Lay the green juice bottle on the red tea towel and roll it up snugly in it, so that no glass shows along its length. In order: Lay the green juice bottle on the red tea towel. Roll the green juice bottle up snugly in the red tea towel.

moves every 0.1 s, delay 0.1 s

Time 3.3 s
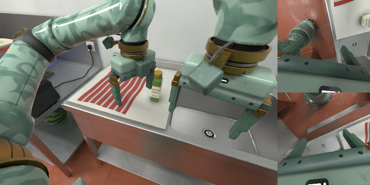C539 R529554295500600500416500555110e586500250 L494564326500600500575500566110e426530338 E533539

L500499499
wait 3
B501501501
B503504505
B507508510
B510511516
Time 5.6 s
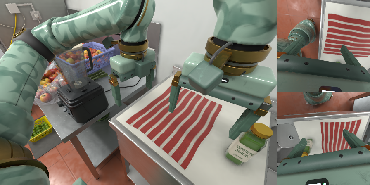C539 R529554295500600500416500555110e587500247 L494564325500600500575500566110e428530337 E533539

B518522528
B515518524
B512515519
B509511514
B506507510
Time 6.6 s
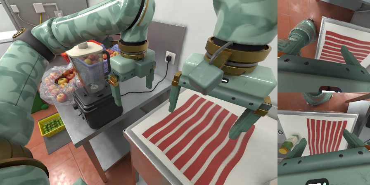C539 R528554296500600500416500555110e586500251 L494564325500600500575500566110e426530338 E533539

E447508
E413513
E389517
E379519
E388518
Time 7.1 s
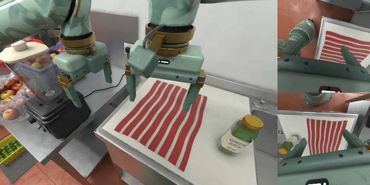C543 R502553303500600500402500520110e573499283 L459563318500600500546500589110e391529305 E511542

E413514
E447508
hold
hold
hold
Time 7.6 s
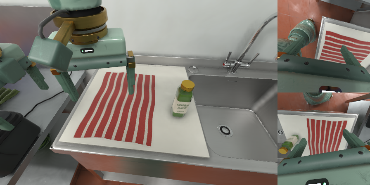C546 R476552301500600500402500482110e549497307 L430562299500600500510500600110e372528261 E490546

hold
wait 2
R506499501500502501500
R515497503500505503500
R528495507500509507500
R539494510500513510496
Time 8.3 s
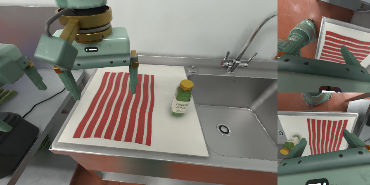C546 R479552301498600500401498485110e553498308 L430562298500600500509500600110e372528261 E490546

R547494512500516512500
R551494514499518513496
R552496515497520514500
R552498515496521515500
R550501515494521515500
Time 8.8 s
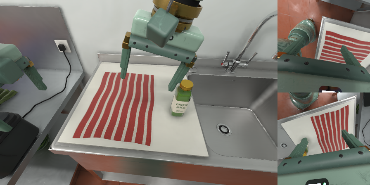C546 R504549309474597503405474517103e590507306 L430562298500600500509500600110e372528261 E490546

R548504514493520516495
R544506514492520516500
R542508514491520516500
R538511513489519516500
R535514512488518516496
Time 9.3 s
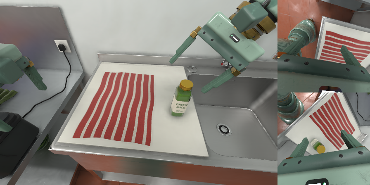C546 R527551317450586505427455551098e621528285 L430562298500600500509500600110e372528261 E490546

R532517512488517517500
R529519512487516517497
R526522511486515517500
R523525511485515517500
R520527511484514517500
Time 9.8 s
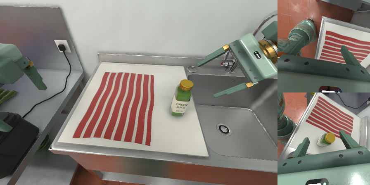C546 R547562324425565507469455583091e632539263 L430562298500600500509500600110e372528261 E490546

R517530510483512517495
R514533509482511517500
R511536509482510517500
R508536508483508516500
R506533507485507515500
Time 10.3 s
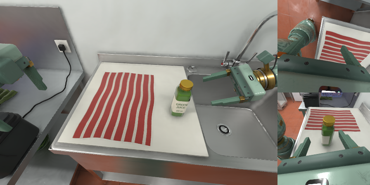C546 R556580330409540509501481598086e633542259 L430562298500600500509500600110e372528261 E490546

R503524505489505511500
R501515502493503506497
R500507501
hold
R500499499500500500500
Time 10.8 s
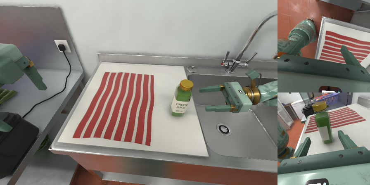C546 R558592332404526510510500599083e632544265 L430562298500600500509500600110e372528261 E490546

hold
hold
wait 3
R499499500
hold
R499499499
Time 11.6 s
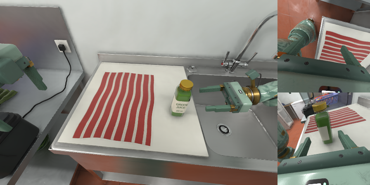C546 R558592332404526510510500599083e632544264 L430562298500600500509500600110e372528261 E490546

hold
hold
R496500500
R491502501
R483504502
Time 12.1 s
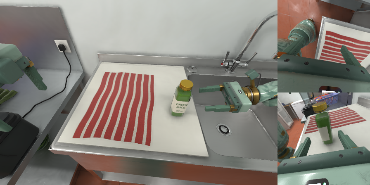C546 R557592332404526510510500599083e632544265 L430562298500600500509500600110e372528261 E490546

R476506503500500500497
R472508504
R471508504e493500520
R472507504e492501519
R475506503500500500500e492503517
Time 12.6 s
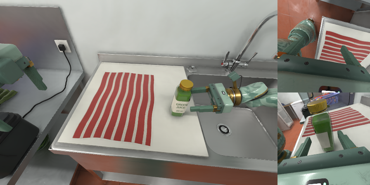C546 R544595333404526510510500600080e629545273 L430562298500600500509500600110e372528261 E490546

R481506501
R488503501
R495501501
R499500500
hold
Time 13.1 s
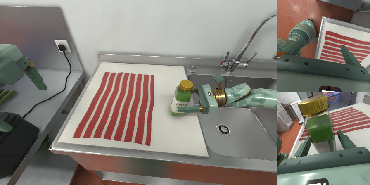C546 R535598335404526509510500600080e626547279 L430562298500600500509500600110e372528261 E490546

R500499499500500500460
hold
hold
hold
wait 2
R497494500500500497500 L500505500500500500494
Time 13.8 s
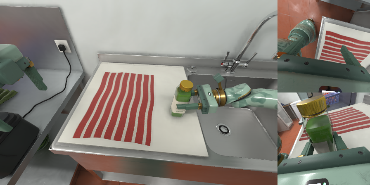C546 R535598335404526509510500600054e626547279 L430562298500600500509500600110e372528261 E490546

R492489500499500492500 L501511500500500500474
R482486500498499486500 L502521500
R475486500498499481500 L502530501500500500476
R471492502498500478500 L503538502
R470500503497500477500e475467535 L503542502501500500481
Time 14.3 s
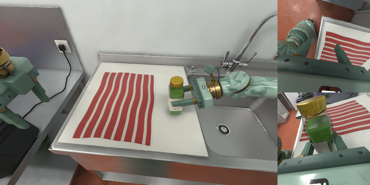C546 R528594335411545508509500600054e624541282 L431571299500600499509501600060e371534262 E490546

R470503503497500477500e465464540 L503540502501501500500
R470504502497501476500e456462539 L503534501500501500494
R470504502498501475500e447464538 L503524500
R470505503498500476500e443472534 L501515500
R469505503498500476500e437477530 L500506500
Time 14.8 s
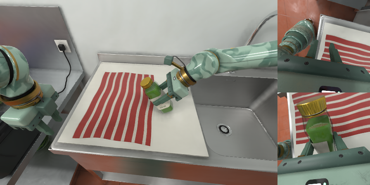C546 R511596337441581505509501600054e603521303 L433590300500600499510501599035e372548262 E490546

R469507503498501476500
R467507503498500476500
R467507503498500476500 L500499499
R466508503498500476500
R466509503497500476500
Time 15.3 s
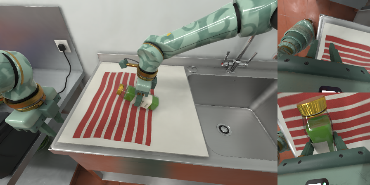C546 R493600339484599502510500599054e563511315 L433592300500600500510500599035e372549262 E490546

R466510503498499476500
R468511502498499478500e425532487 Le500499500
R477514500499500486500e451536492
R488518500500500494500e478530497
R497516501e493522502
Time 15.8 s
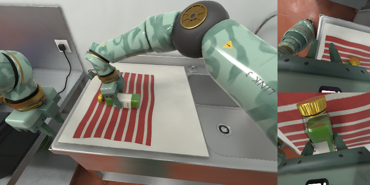C546 R476607340524597497510500599054e523524311 L433592300500600500510500599035e373548262 E490546

R500511500
hold
hold
hold
hold
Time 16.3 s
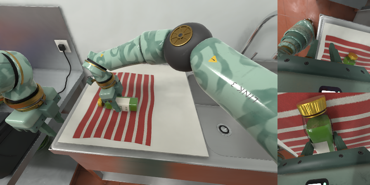C546 R475613340526597498510500599054e521530312 L433592300500600500510500599035e372549262 E490546

hold
R500499499
R500501499
R500502499
R500503500e500508502
R500503500e501510503
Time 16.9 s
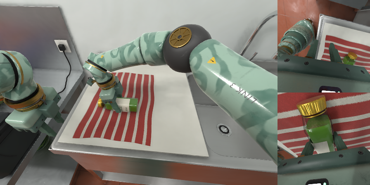C546 R475614340526597498510500600054e521531312 L433592300500600500510500599035e372549262 E490546

R500498499e500500500
Re498497499
hold
hold
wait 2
R501499499500500499523 L502501500
